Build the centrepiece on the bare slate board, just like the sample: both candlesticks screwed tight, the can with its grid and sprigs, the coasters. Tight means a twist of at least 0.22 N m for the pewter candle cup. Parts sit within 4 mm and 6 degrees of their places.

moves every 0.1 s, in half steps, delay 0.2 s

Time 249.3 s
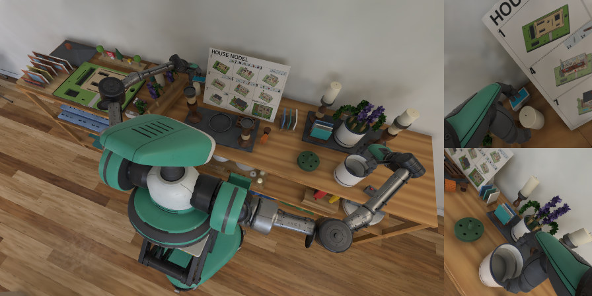C561 R646710351500600500503500600074t515502624i524592626m506592625r490540566l478539560e583680278 L462730490500600500463500407069t515494624i524409626m506411625r490459566l479461559e392666410

L500534500
L500522500502498499500
L500510500
hold
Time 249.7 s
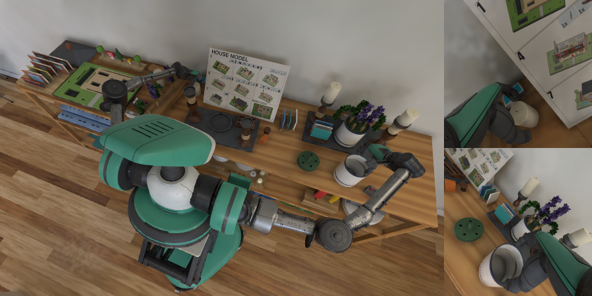C561 R646710351500600500503500600074t515502624i524592626m506592625r490540566l478539560e583680278 L462740490500600500463500407072t515496624i524410626m506410625r490459566l479461560e392670411

hold
Lt500497500i500502500m500503500
Lt500495500i500504500m500505500
Li500504500m500505500
Lt500495500i500504500m500505500
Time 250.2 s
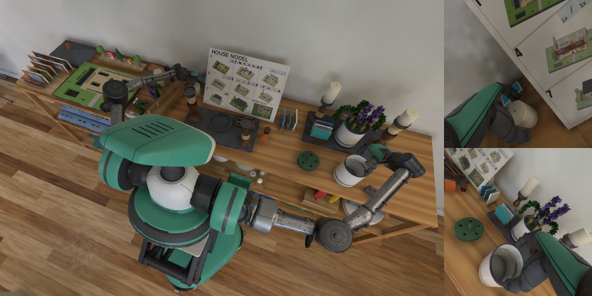C561 R646710351500600500503500600074t515502624i524592626m506592625r490540566l478539560e583680278 L462741490500600500463500407069t515495624i524411626m506411625r490459566l479461560e392670411

Lt500496500i500504500m500505500
Lt500496500i500504500m500505500
Lt500496500i500504500m500505500
Lt500496500i500505500m500505500
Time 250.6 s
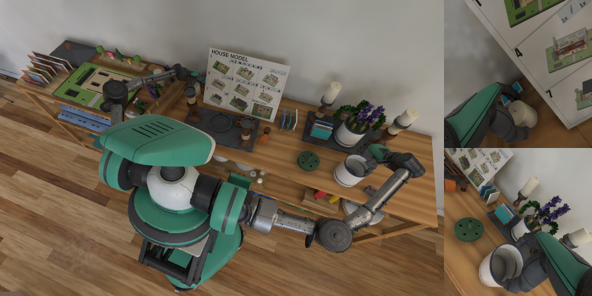C561 R646710351500600500503500600074t515502624i524592626m506592625r490540566l478539560e583680278 L462741490500600500463500407058t515489624i524416626m506418626r490459566l479461560e392670411

Lt500496500i500505500m500505500
Lt500496500i500505500m500505500
Lt500501500i500505500m500505500
Li500506500m500501500
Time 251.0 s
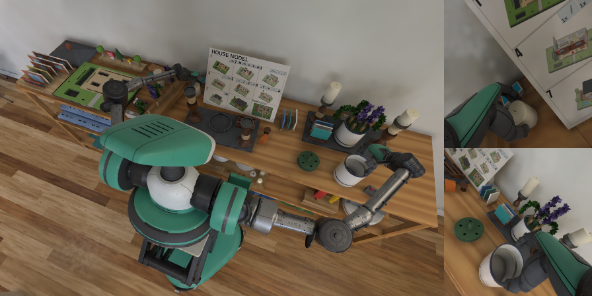C561 R646710351500600500503500600074t515502624i524592626m506592625r490540566l478539560e583680278 L462741490500600500463500407048t515486624i524422626m506423626r490459566l479461560e392670411

Li500506500
Li500506500
Lt500493499i500502499m500504499r500500499
Lt501487499i499503499m500506498r500500497l500500498
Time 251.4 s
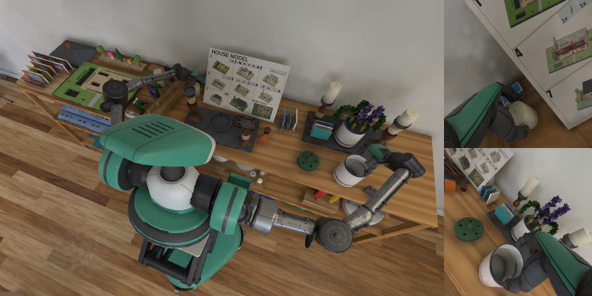C561 R646710351500600500503500600074t515502624i524592626m506592625r490540566l478539560e583680278 L462741490500600500463500407047t515488624i524427626m506425626r490459566l479461560e392670411

Lt501482498i499505499m500508498l500500497
L499490498t501484498i499507499r500500497
L499476498i499508498m500508498r500500497l501500497e499484498
L498454492500502500500t501485498m500509498r500500497e493474495
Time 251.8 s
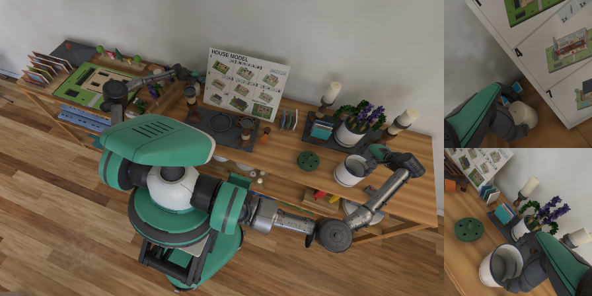C561 R646710351500600500503500600074t515502624i524592626m506592625r490540566l478539560e583680278 L462741490500600500463500407044t515485624i524427626m506426625r490460564l479461557e392670411

L496434481500506500500r500500497l501499498
R501498497 L492414465500508500500i499508499r500500497l500500498
L490406450498510501500
L488402442498514501500m500508498r500499497l500500498e451466470
